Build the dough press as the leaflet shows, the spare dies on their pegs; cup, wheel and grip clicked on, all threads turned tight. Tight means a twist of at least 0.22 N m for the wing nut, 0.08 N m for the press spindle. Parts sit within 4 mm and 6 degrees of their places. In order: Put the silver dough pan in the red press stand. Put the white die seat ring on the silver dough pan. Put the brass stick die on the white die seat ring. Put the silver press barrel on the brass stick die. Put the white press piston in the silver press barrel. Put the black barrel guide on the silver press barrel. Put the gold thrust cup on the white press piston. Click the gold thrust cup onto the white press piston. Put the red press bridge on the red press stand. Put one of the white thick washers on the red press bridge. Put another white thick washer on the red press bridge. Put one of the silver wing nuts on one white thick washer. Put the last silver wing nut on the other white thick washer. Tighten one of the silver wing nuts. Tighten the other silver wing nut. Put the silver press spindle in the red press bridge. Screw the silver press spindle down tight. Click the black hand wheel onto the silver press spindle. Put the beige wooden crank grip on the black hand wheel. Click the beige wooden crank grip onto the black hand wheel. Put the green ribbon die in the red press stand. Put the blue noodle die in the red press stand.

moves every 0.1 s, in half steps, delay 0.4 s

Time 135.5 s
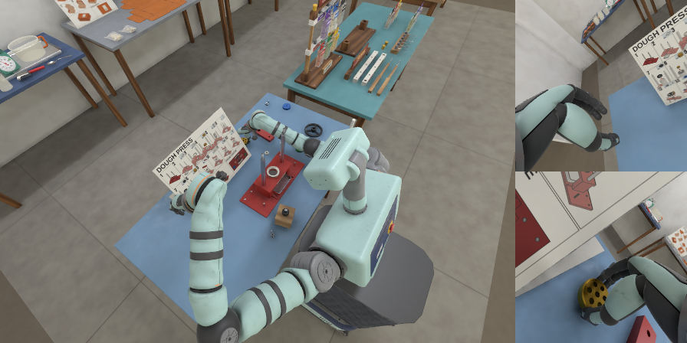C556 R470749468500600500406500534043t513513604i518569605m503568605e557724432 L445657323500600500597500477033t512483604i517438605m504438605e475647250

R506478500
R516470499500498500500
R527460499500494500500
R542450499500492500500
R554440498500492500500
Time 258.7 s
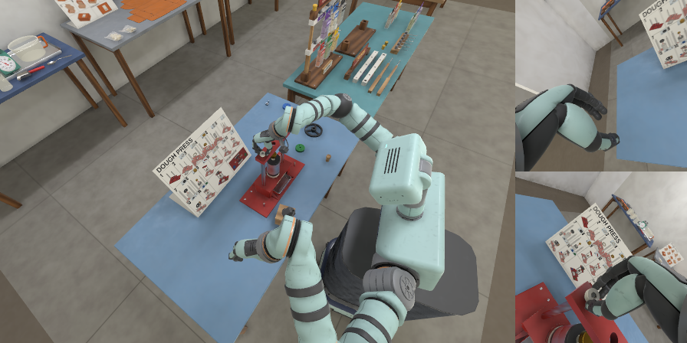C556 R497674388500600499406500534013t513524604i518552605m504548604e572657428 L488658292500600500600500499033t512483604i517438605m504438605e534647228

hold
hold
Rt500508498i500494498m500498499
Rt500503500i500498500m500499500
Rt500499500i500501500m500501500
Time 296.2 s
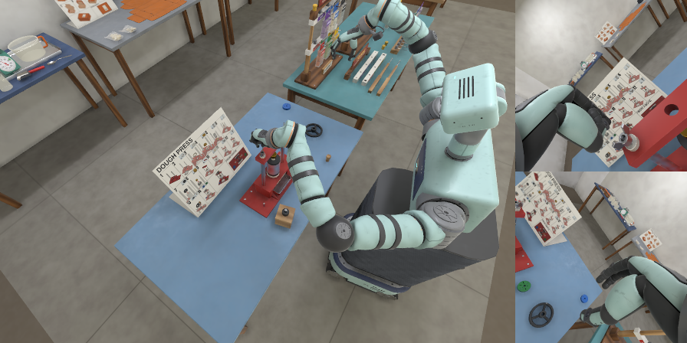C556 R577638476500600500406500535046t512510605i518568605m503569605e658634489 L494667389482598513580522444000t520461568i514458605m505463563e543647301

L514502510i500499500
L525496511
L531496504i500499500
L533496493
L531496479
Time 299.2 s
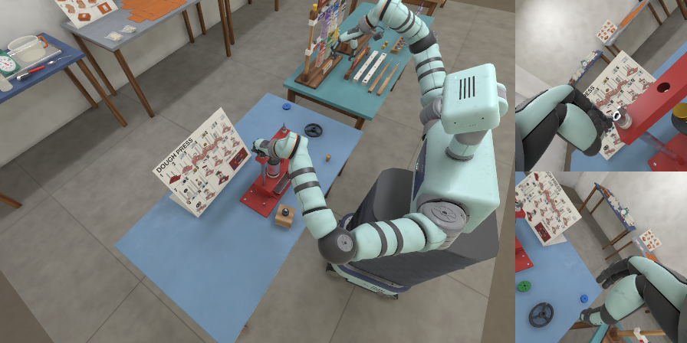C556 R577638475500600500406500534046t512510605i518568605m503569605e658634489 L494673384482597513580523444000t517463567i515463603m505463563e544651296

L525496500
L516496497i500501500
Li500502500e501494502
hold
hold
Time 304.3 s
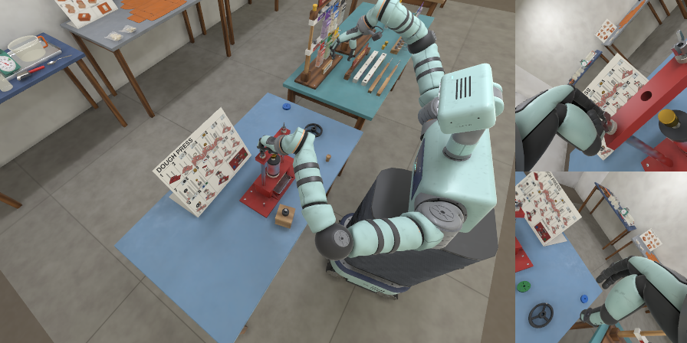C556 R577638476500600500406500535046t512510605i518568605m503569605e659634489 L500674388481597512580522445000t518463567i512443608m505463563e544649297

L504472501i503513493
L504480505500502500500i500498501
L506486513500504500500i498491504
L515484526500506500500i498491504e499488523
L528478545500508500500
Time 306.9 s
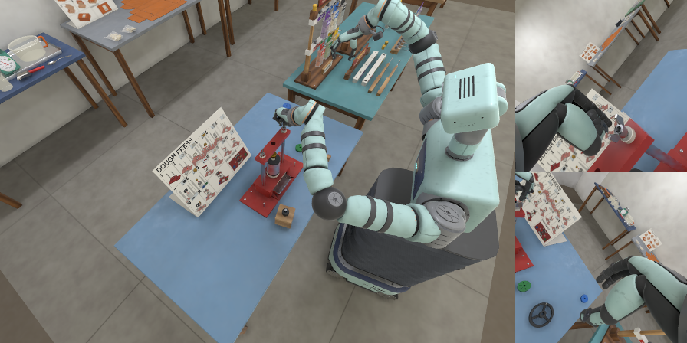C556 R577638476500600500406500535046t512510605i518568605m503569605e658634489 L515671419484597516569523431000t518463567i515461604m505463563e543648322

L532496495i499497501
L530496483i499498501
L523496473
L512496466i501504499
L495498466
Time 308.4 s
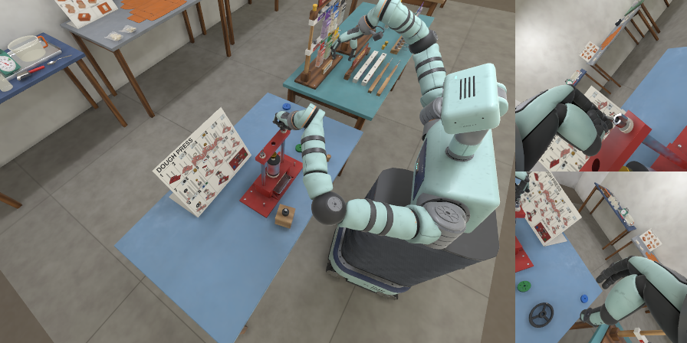C556 R577638476500600500406500534046t512510605i518568605m503569605e658634489 L515673417484597516569523431000t518463567i515465603m505463563e543649320

L536496488i499498500
L527496474
L514496466i500501500
L499498465
L483498468i500504499
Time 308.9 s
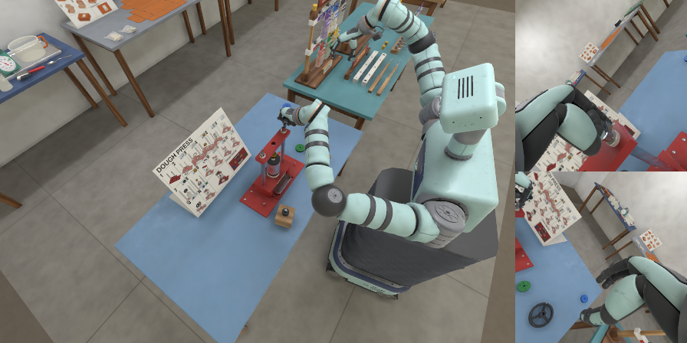C556 R577638476500600500406500535046t512510605i518568605m503569605e658634489 L520673421484597516568523431000t518463567i514458605m505463563e543648324

L472498480i500503499
L466498493i500503499
L468498506i500503499
L477498518i500502499
L490498527i500498500
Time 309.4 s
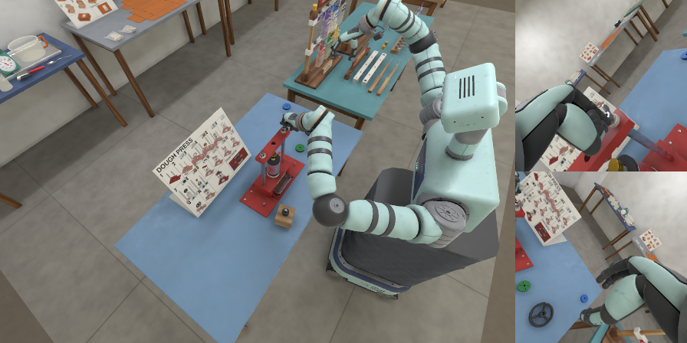C556 R578638476500600500406500535046t512510605i518568605m503569605e658634489 L521673414484597516568523431000t518463567i514459605m505463563e543648317

L504498530i499497501
L517498526i499494503
L530500519
L531500511i499493503
L527502506i499493502
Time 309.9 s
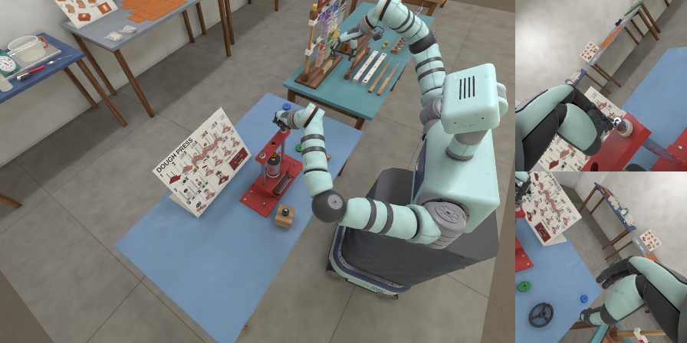C556 R577638475500600500406500534046t512510605i518568605m503569605e658634489 L515673418484597516569523431000t518463567i516468601m505463563e543649321

Li499494501
L515500508i499495501
hold
hold
L506502506
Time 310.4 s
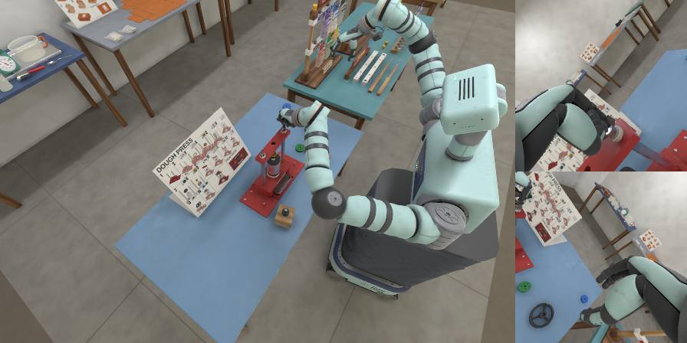C556 R577638475500600500406500534046t512510605i518568605m503569605e658634489 L519673420483597516569523431000t518463567i514460604m505463563e543648323

L501500504
L501494504
L503486503
L503474503
L499464504
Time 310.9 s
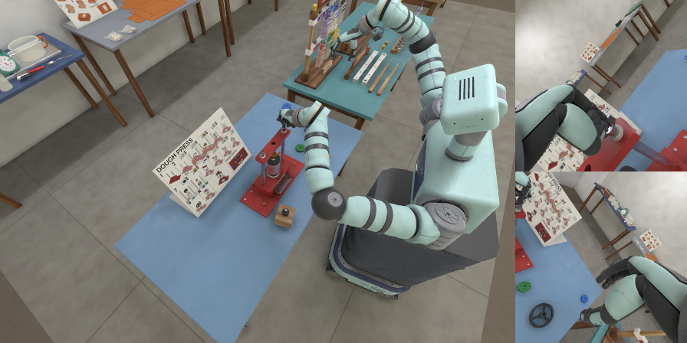C556 R577637475500600500406500535046t512510605i518568605m503569605e658634489 L519673419483597516569523431000t518463567i514459605m505463563e543648323

L492470503
L487482500i500499500
L490494497i500501500
L497500497
L501500497i500499500
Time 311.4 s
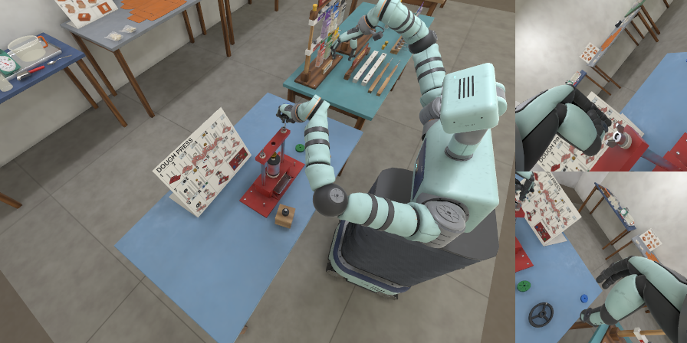C556 R577638476500600500406500535046t512510605i518568605m503569605e658634489 L518667421484597516568523431000t518463567i514459605m505463563e544646324

hold
L503498497
Li500501500
L501500496
L498512494i500501500
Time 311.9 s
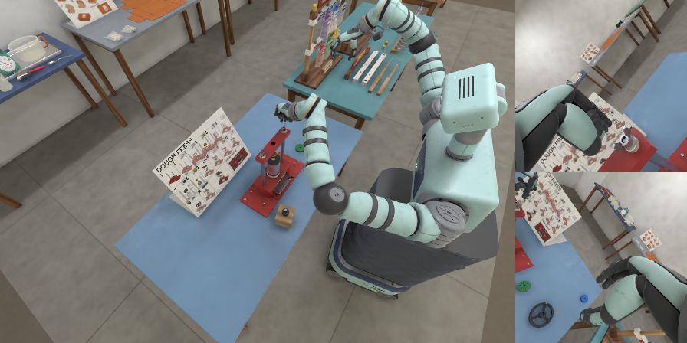C556 R577638476500600500406500535046t512510605i518568605m503569605e658634489 L516667421484597516568523431000t518463567i515461604m505463563e544646325

L498524494499500498500i500499500
L501526496
L503522497
L507510502
L515500506i500499500
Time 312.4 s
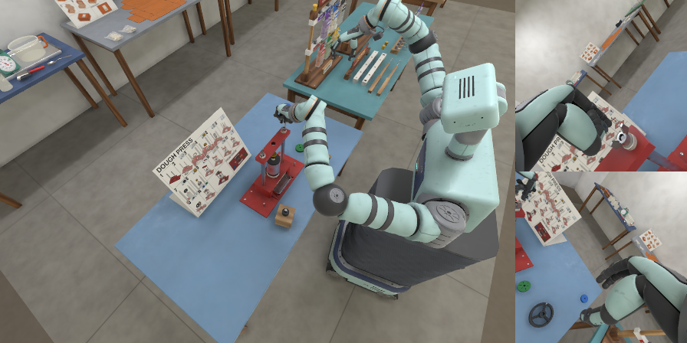C556 R577638476500600500406500535046t512510605i518568605m503569605e658634489 L516669421484597516569523431000t518463567i515461604m505463563e544647324

L525496504
L531496498
L531496485
L525496473
L511496465
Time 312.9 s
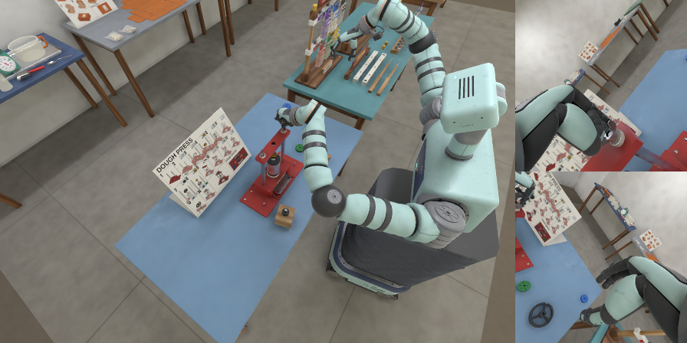C556 R577638476500600500406500535046t512510605i518568605m503569605e658634489 L518673422484598516569522431000t518463567i515462604m505463563e543649324

L496496463
L480498471
L468498481
L467498496i499497501
L470498510
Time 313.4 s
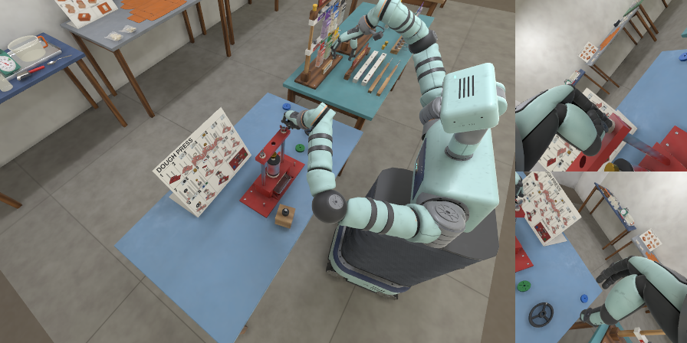C556 R578638476500600500406500535046t512510605i518568605m503569605e658634489 L523673416484597516569523431000t518463567i515462604m505463563e543648320

L481498523i498494502
L493498530
L510498530i499496501
L524498526i499496501
L534498512
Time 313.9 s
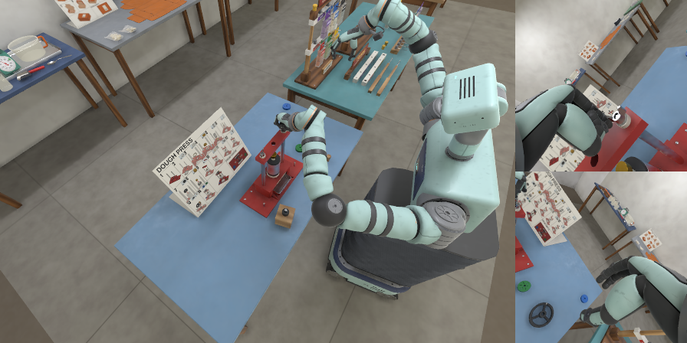C556 R577638476500600500406500534046t512510605i518568605m503569605e658634489 L515673416485598516569522431000t517463567i515463603m505463563e542649318

L539498497i499500500
L532496481i500502499
L522496471i500504499e498492475
L507498466
L494498464
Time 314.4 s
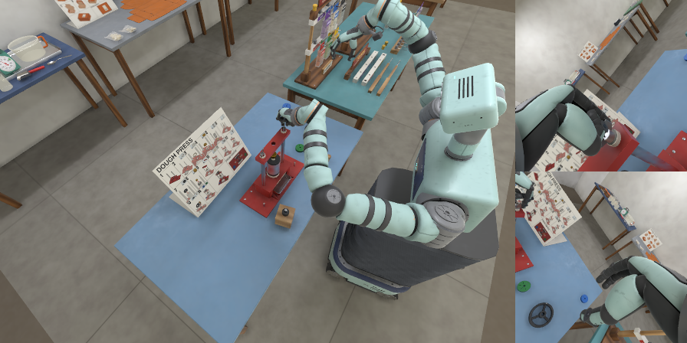C556 R577638476500600500406500535046t512510605i518568605m503569605e658634489 L519674422484598516569522431000t518463567i514455606m505463563e543649325

L477498470i500505499
L466498482i500504499
L466498499i500502499
L471498514
L483498525
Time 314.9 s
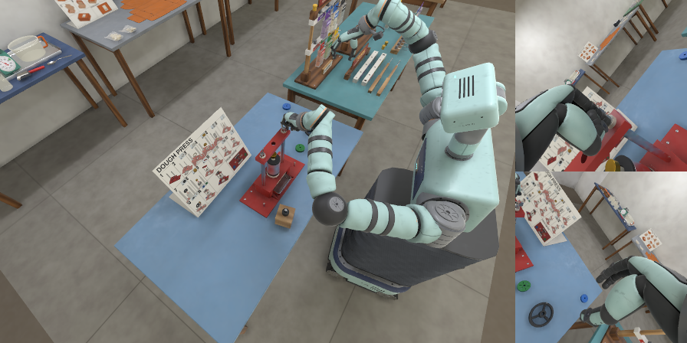C556 R578638476500600500406500535046t512510605i518568605m503569605e658634489 L522674415484597516568522431000t518463567i514457605m505463563e543648318

L495498529i499495502
L506498523i498493503
L512498517i498493503
L514498510
L516496503
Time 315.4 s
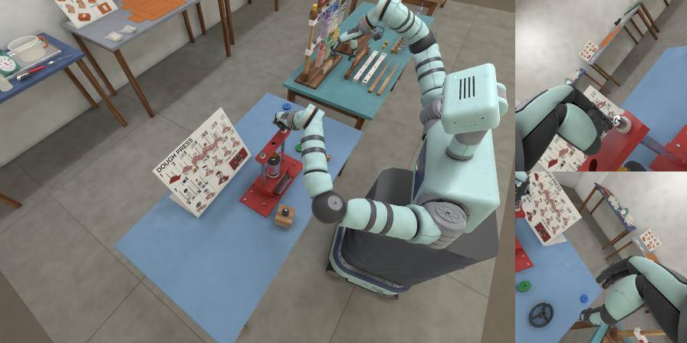C556 R577638476500600500406500534046t512510605i518568605m503569605e658634489 L515674418485598516569522431000t518463567i516466602m505463563e543649320

L520496497
L521496495
L523496492
L525496492i500503499
L525494487
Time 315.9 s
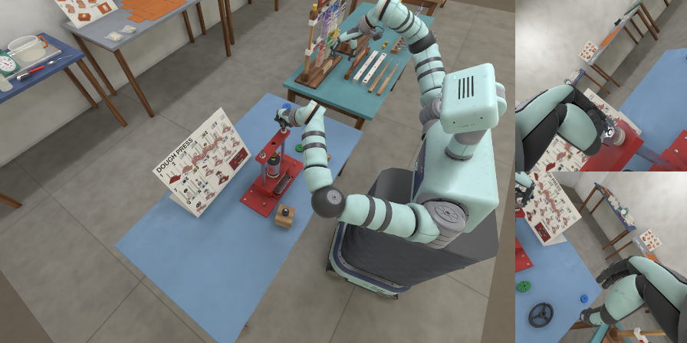C556 R577638476500600500406500535046t512510605i518568605m503569605e658634489 L517674421484598516569522431000t518463567i514457605m505463563e543649324

L526494485i501507498
L521496487i501510498
Li502514497
Li502516496
Li503519495
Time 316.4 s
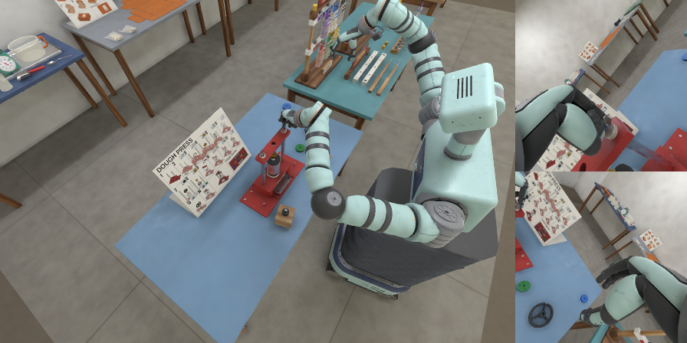C556 R577638476500600500406500535046t512510605i518568605m503569605e658634489 L521674419484598516569522431000t518463567i513448607m505463563e543648322

Li503521494
L502494499i504522494
L493492504501500502500i504523493
L491484505i504522493
L495474504i502519493
L500468500i503518492
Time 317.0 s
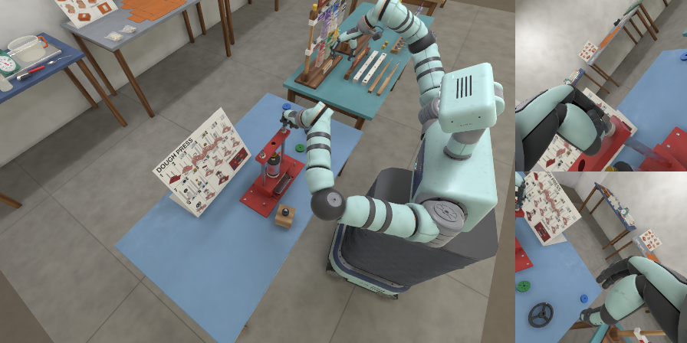C556 R577638476500600500406500535046t512510605i518568605m503569605e659634489 L522674419485598516569522431000t518463567i512446608m505463563e543648321

L503468497i503516493
L505480496i501505497
L501492497i499495502
Li499494502
Li499494502
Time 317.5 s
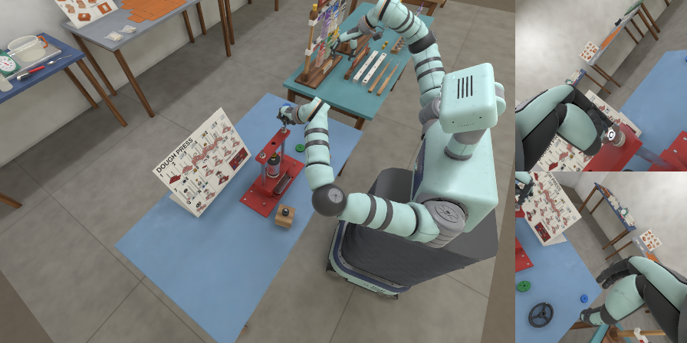C556 R577638476500600500406500534046t512510605i518568605m503569605e658634489 L519670421484597516569522431000t518463567i516465603m505463563e544646324

Li499495502
hold
Lt500499502i499494502
Lt499501515i499484504m500499510
Lt497516532i500468503m499490527
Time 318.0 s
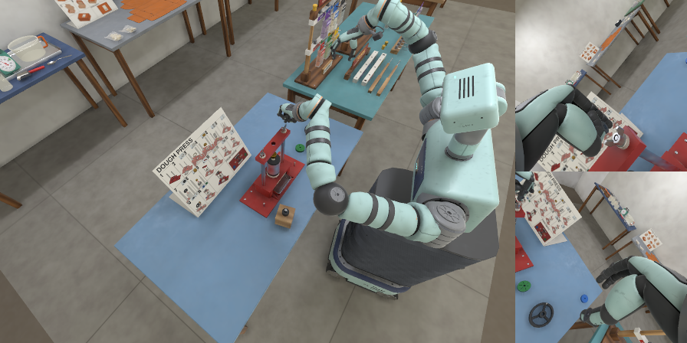C556 R577638476500600500406500534046t512510605i518568605m503569605e658634489 L519668421484597516569522431000t517464568i515463603m505463563e544645324

Lt496536534i502462500m499465539
Lt496545522i504465497m499454533
Lt498534507i504477496m500458516
Lt499518499m500475503
Lt500507498m500488499
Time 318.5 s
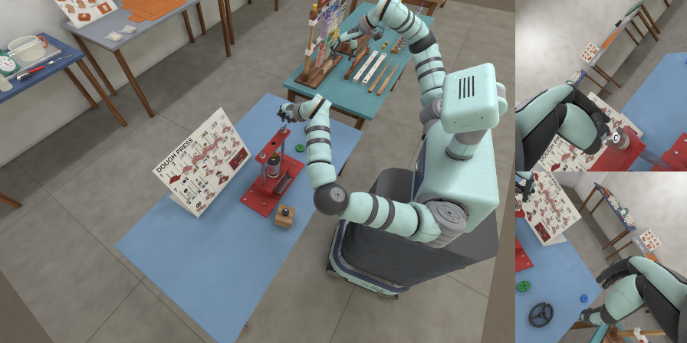C556 R577638476500600500406500535046t512510605i518568605m503569605e658634489 L519668421484597516569523431000t516464582i514446608m505463574e544645324

Lm500495499
hold
hold
hold
hold
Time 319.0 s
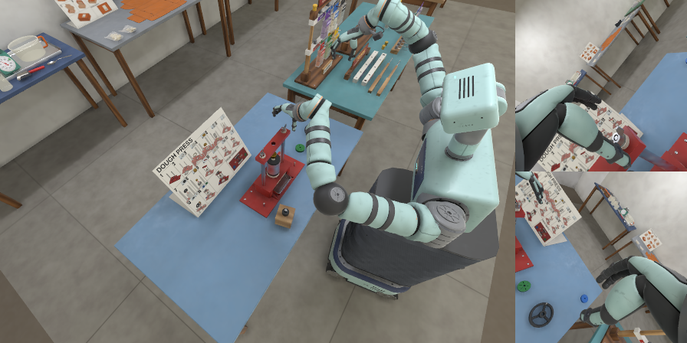C556 R577638476500600500406500535046t512510605i518568605m503569605e658634489 L519668421484597516569523431081t513509604i518411604m504412606e544645324

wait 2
L502494487t500491501i500507501m500505500
L502490474t500485501i500513501m500511500
L502484451499498498500t500485501i500514501m500513500
L506484430497498497500t500487500i500512500m500512500
L506498411497498497500t500494500i500505500m500511500
L506516401496496495500t500496500i500504500m500505500
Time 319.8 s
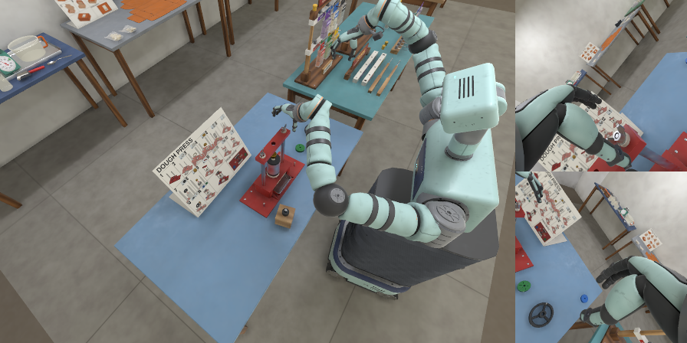C556 R577638476500600500406500534046t512510605i518568605m503569605e658634489 L519667419484597516569523431080t513506604i518415605m504413605e544645323

L507536403496494493500i499500500
L505550410494494494500t500489499i500506500m500501500
L503562416494494494500t500499500i500502500m500502500
L503570421494494494500t500491500i500506500m500504500
L502574425493494492500t500504500i500499500m500502500
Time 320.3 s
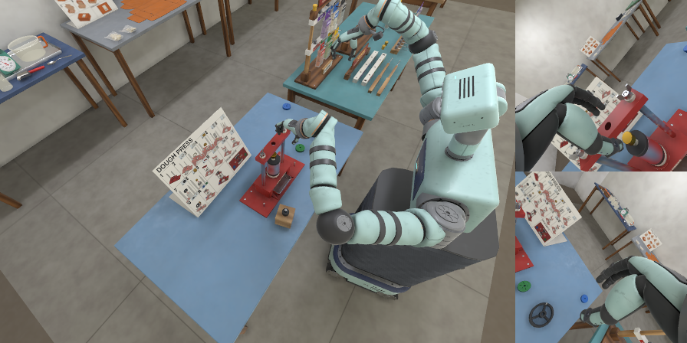C556 R577638476500600500406500534046t512510605i518568605m503569605e658634489 L520668398486598513571519433050t513492604i518429605m504429605e543645305

L501578428493494492500t500504500i500499500
L500580432494494494500
L498580437496494493500
L497582440496494493500e519522462
L495582442494494494500
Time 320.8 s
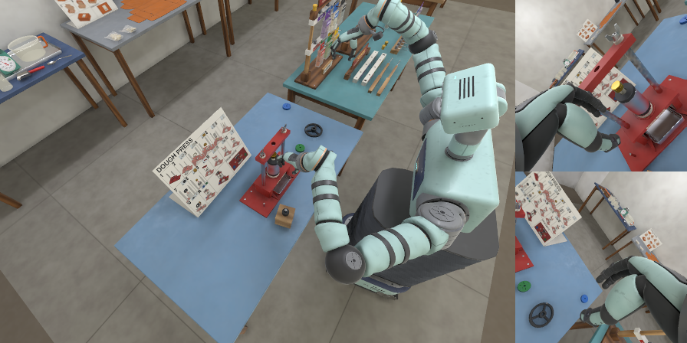C556 R577638476500600500406500534046t512510605i518568605m503569605e658634489 L521688376491599507576511436042t513486604i518432605m504431605e547651284

L497574453494494494500
L499564466496494493500
L500546481
L499526492497498499500
L501510497
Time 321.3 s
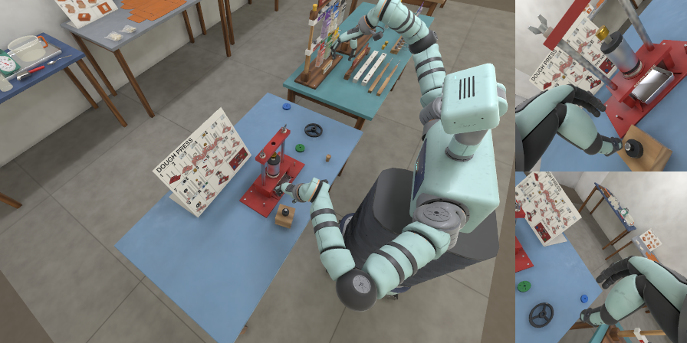C556 R577638476500600500406500534046t512510605i518568605m503569605e658634489 L520712359497600502580503440046t513490604i518431605m504431605e553658271

L502500499
hold
hold
hold
hold
